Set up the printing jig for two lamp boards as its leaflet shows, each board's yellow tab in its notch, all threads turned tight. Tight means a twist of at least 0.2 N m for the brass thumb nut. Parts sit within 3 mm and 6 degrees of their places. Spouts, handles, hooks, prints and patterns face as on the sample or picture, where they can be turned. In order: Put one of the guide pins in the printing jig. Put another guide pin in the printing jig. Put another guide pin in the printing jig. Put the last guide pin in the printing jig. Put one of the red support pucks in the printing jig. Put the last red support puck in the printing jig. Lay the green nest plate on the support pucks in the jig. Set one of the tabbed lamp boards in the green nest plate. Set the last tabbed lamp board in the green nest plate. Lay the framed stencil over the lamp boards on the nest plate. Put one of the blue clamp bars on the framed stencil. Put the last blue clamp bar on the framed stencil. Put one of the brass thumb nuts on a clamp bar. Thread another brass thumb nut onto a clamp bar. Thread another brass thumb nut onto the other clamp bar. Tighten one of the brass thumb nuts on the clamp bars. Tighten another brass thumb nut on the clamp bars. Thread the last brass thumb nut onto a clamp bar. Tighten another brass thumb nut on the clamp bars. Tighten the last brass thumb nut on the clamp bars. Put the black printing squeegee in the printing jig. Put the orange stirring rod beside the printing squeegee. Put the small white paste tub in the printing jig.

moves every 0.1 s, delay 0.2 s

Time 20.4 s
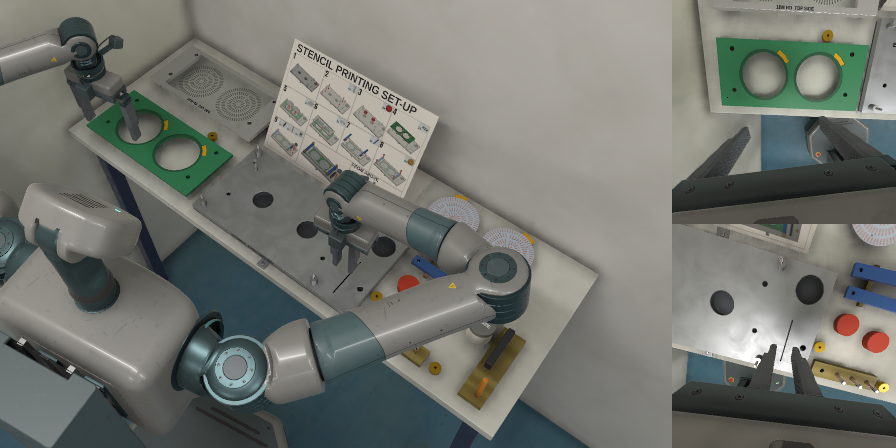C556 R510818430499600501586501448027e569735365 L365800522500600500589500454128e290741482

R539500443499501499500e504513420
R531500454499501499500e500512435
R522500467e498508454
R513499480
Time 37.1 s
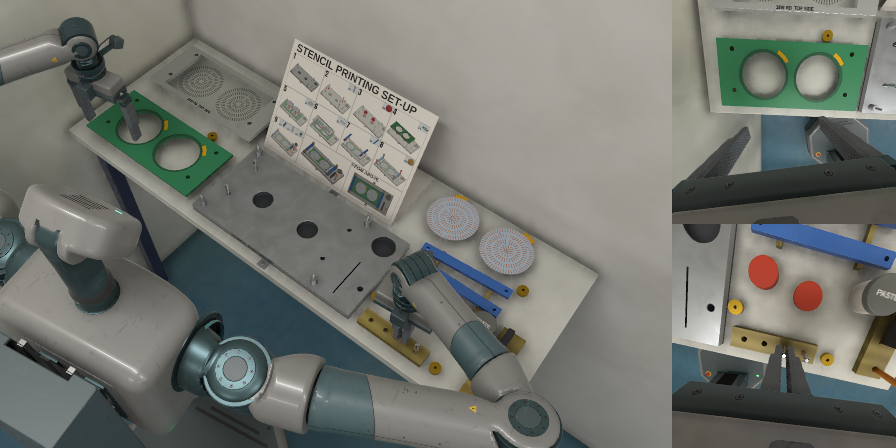C556 R536827397500600500584500446008e569746320 L365800522500600500589500454128e291741482

R496459510
R492460520500499500500e504480526
R486470537e506474549
R481480551500498499500
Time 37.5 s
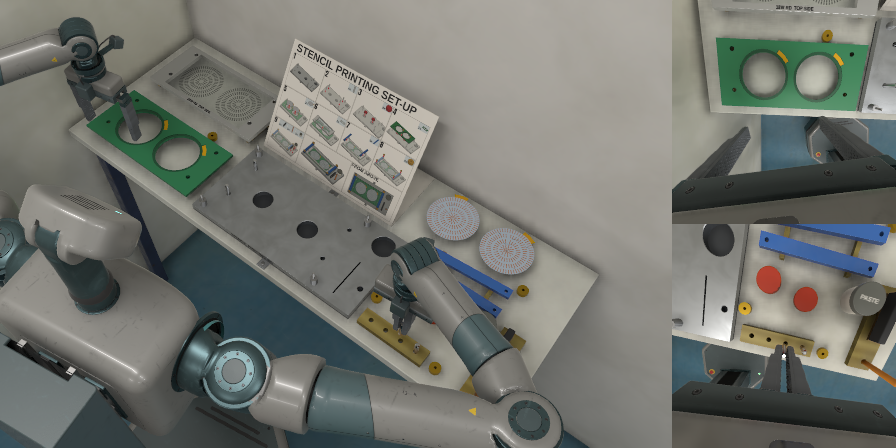C556 R535815400499600500584500446008e570743323 L365799521500600500589500454128e291741482

R476490562
R473495568501498500500
R471498571501498501500
R471499572501497501500e488487584
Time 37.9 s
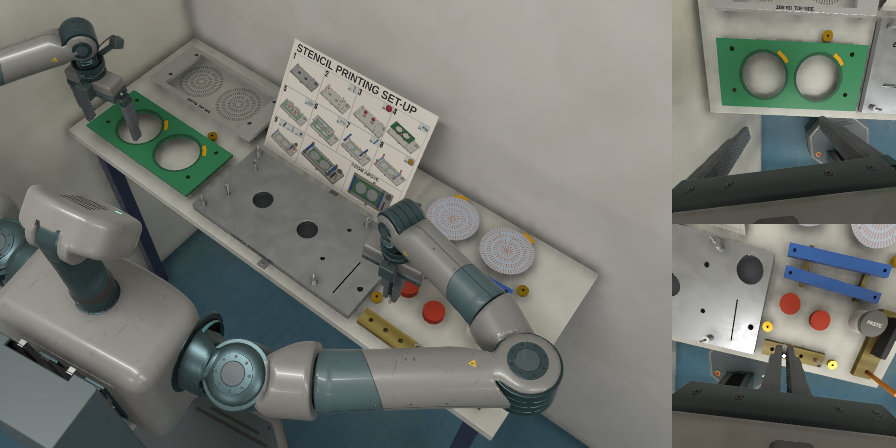C556 R528811419500600499585499448008e571734347 L365800522500600500589500454128e291741482

R472500573501497500500e483489582
R472501573e478491580
R472505572501498500500
R473511568501498500500
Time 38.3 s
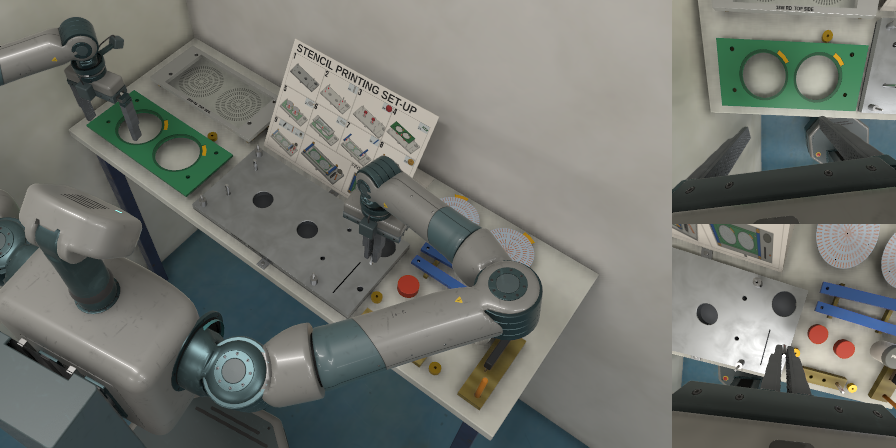C556 R517811447500600499587499450008e566730374 L365800522500600500589500454128e291741482

R478521559502498500500
R483528547502498500500
R489527530
R494520516
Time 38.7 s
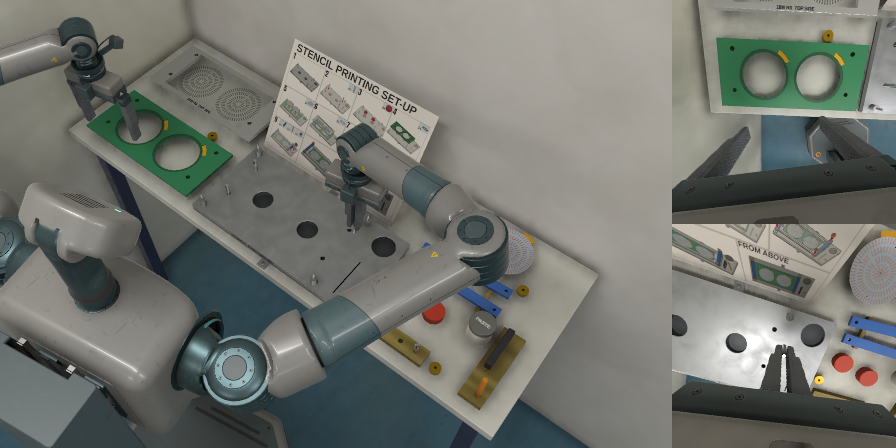C556 R509818466500600499588500452008e557733396 L365800522500600500589500454128e290741482

R499511506
R500505501
hold
hold
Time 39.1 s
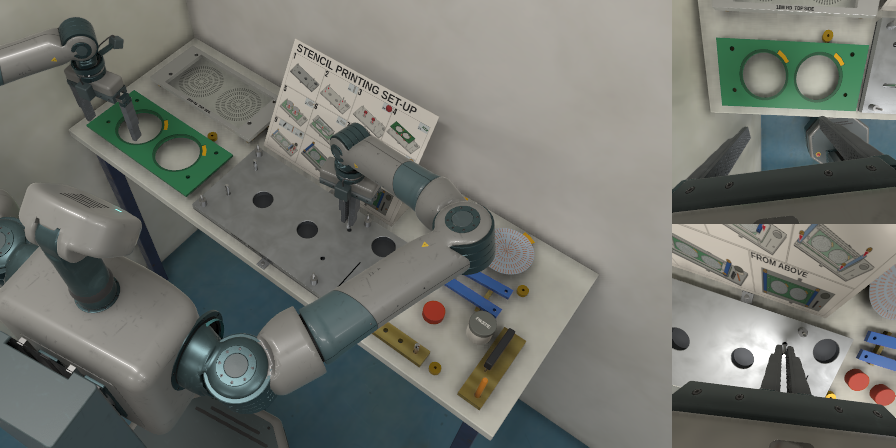C556 R508822469500600500588500453008e555736400 L365800522500600500589500454128e290741482

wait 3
R501499498
R502499498
hold
hold
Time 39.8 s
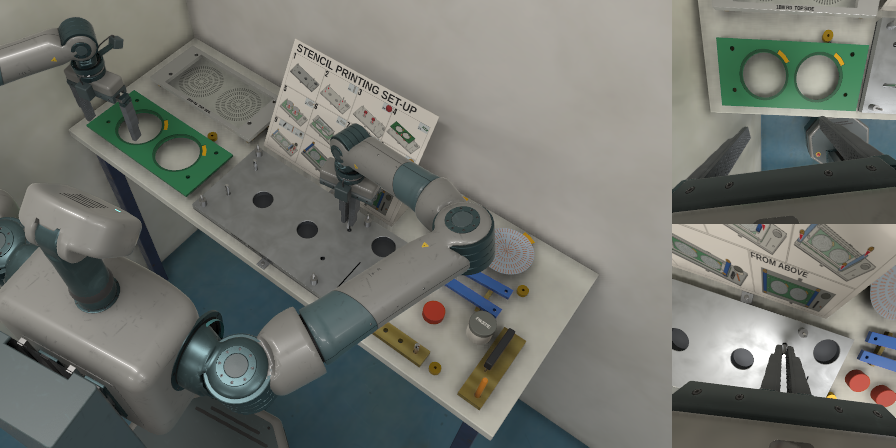C556 R508822469500600500588500453008e555736400 L365800522500600500589500454128e290741482

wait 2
R500500499
R501501499
R501503499
R501505499
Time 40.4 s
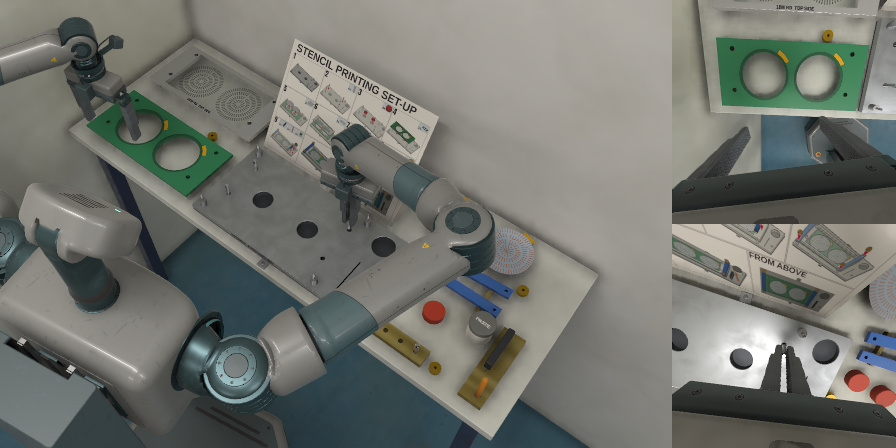C556 R509822469500600500588500453008e555736400 L365800522500600500589500454128e290741482

R500506498
R500506498
R500506499
R500505499
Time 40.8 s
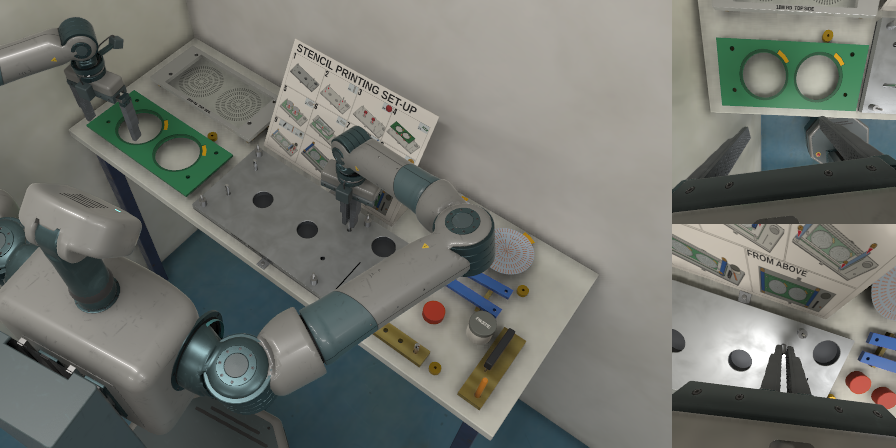C556 R509824469500600500588500453008e555737400 L365800522500600500589500454128e290741482

R500506499
R501508499
R501510499e499502502
R501510499e499502502
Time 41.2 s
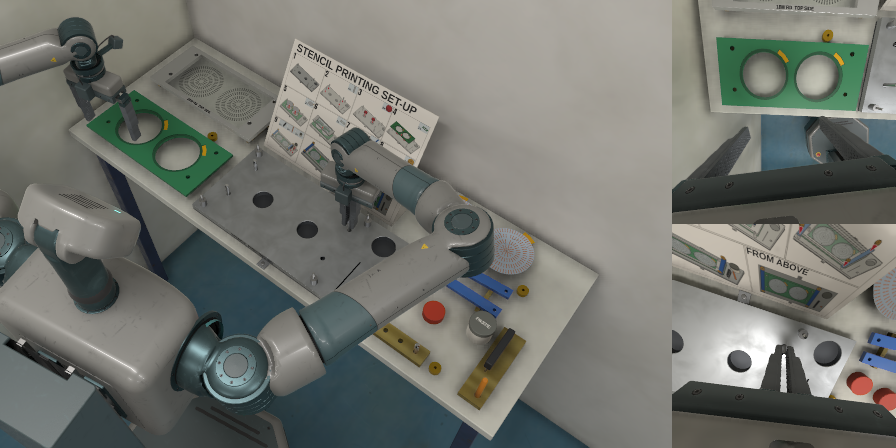C556 R509826469500600500588500453008e555738400 L365800522500600500589500454128e290741482

R501509499e498504504
R501509499
R501508499
hold
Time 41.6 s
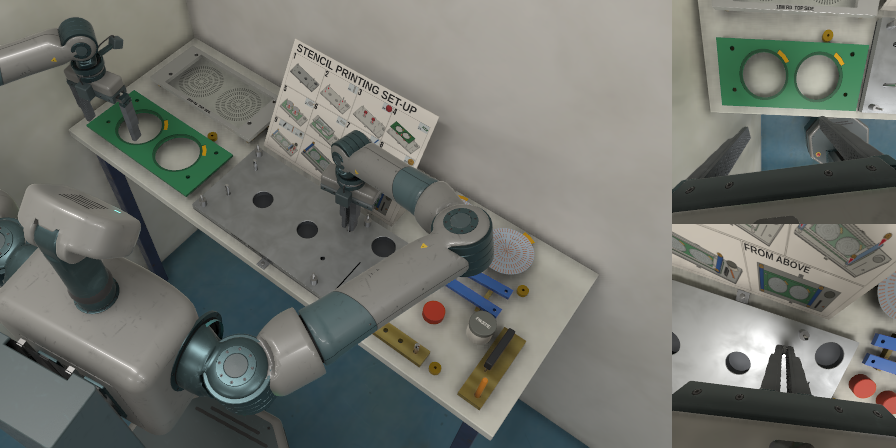C556 R509828469500600500588500453009e555738400 L365800522500600500589500454128e291741482

hold
R501500499
hold
hold
hold
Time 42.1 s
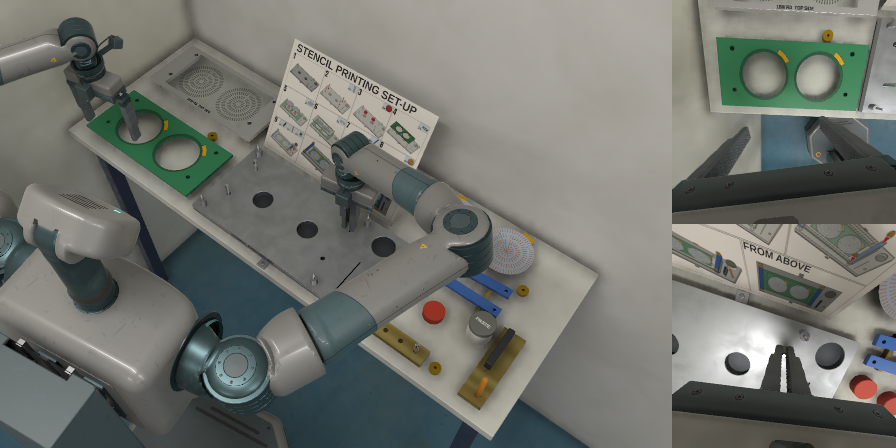C556 R509828469500600500588500453008e555739401 L365800522500600500589500454128e291741482

R500499499
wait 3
R500499499500500500516 L505503502501501500460
L510508508501503500460
R501497499 L521518518500507500460
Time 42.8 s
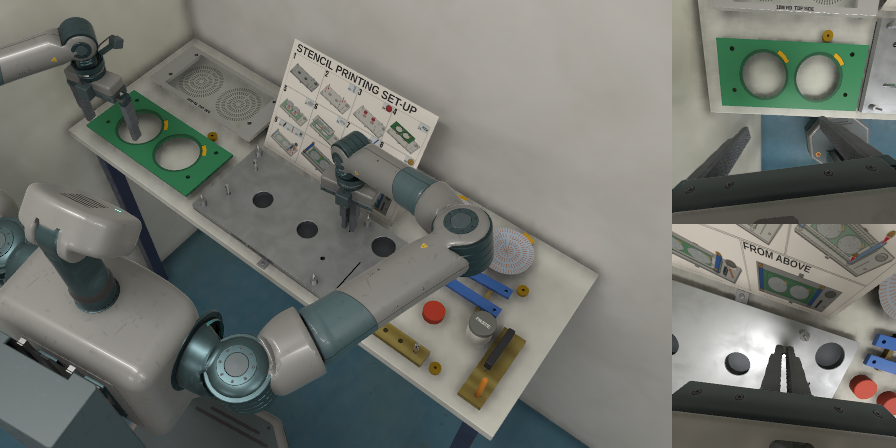C556 R509828469500600500588500453008e555739401 L365800522500600500589500454128e291741482

R501493498 L530527527500510500461
R502482498501500500500 L537534533500511500500
R502473495 L538535534501511500500
R506472487 L532529527501510500500
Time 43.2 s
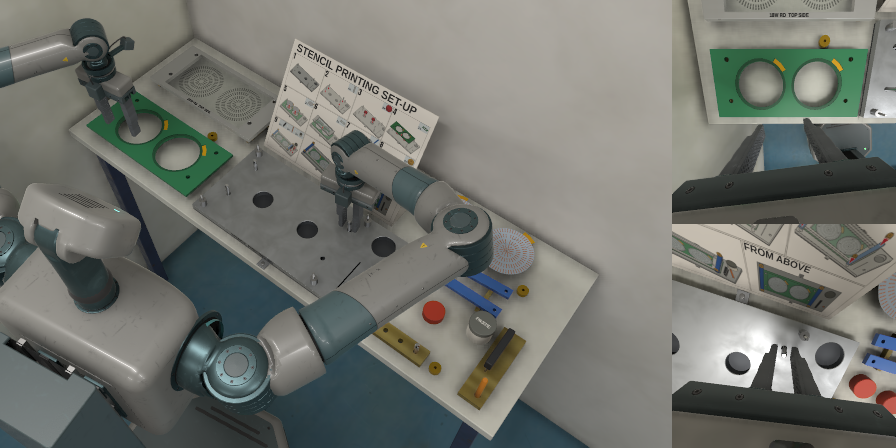C556 R509826469500600500588500453024e555738400 L374808530500600500584500446056e299743488

R510479475 L523521519501507500500
R517488459500501500500 L513511509501504500500
R524494445500502500500
R529498434e525500438
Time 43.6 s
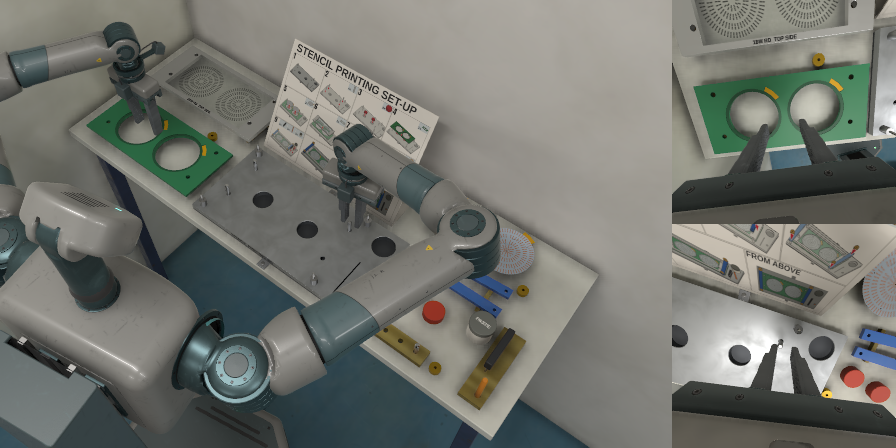C556 R512818463500600501588500452024e559734393 L382816538500600499579500439056e309746494

R532499429499502500503e524503431 Le501497502
R532500426499502500500e521505426
R532500425499502500500e518509420
R532500425499502500500e513509416
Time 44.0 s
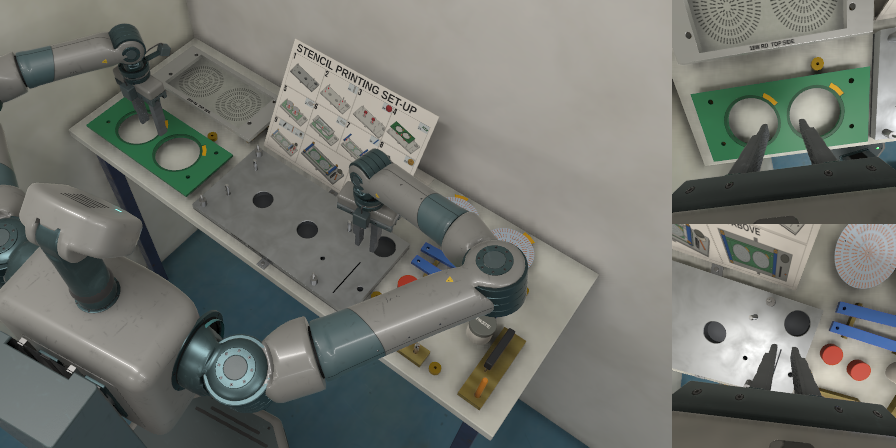C556 R521818443500600501587500451027e568734369 L383817538500600500579500438056e310746494

R532499426499502500500
R532499426499503500500
R532499427
R530500432499502500500
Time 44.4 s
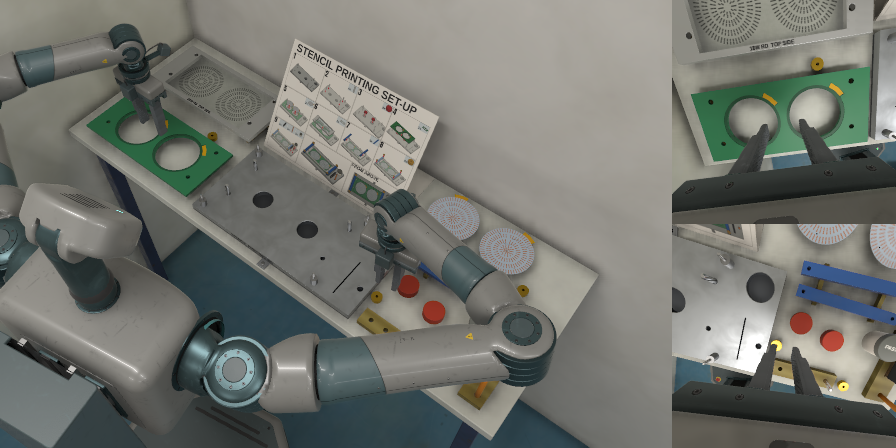C556 R533818416500600501586500448027e571738340 L383817538500600500579500438056e310746494

R526500440
R519500454499501500500
R513499468
R507499483
